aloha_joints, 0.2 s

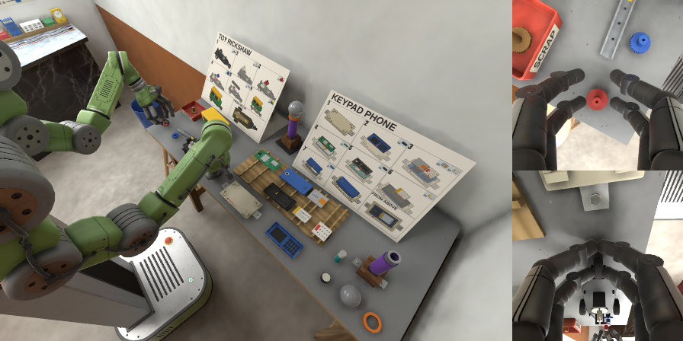R joints -13 -18 53 75 149 133 -32, 445 -38 26, 0 31 -95, -100 -2 -1, 0, tips 18 -6 146, 18 7 146, -18 12 146, -18 -11 147. L joints 37 -19 48 84 149 146 130, 425 322 42, 24 -35 -91, -82 -57 0, 27, tips 18 21 147, 18 -22 147, -18 -21 147, -18 23 147. Torso joints 686. Base. Camera 259 -537 721, 35 47 -81, 79 -61 -1
[0.639, -0.332, 0.846, 1.458, 2.594, 2.544, 2.267, 0.21, 0.018, 0.021, 0.147, 0.018, -0.022, 0.147, -0.018, -0.021, 0.147, -0.018, 0.023, 0.147, -0.220, -0.313, 0.919, 1.315, 2.605, 2.318, -0.554, 0.00, 0.018, -0.006, 0.146, 0.018, 0.007, 0.146, -0.018, 0.012, 0.146, -0.018, -0.011, 0.147, 0.686, 0.000, 0.000, 0.000]

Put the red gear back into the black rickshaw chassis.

[0.640, -0.325, 0.815, 1.465, 2.620, 2.506, 2.286, 0.14, 0.018, 0.015, 0.147, 0.018, -0.017, 0.147, -0.018, -0.015, 0.147, -0.018, 0.018, 0.147, -0.222, -0.313, 0.917, 1.313, 2.605, 2.316, -0.552, 0.00, 0.018, -0.004, 0.145, 0.018, 0.003, 0.144, -0.018, 0.006, 0.144, -0.018, -0.005, 0.145, 0.686, 0.000, 0.000, 0.000]
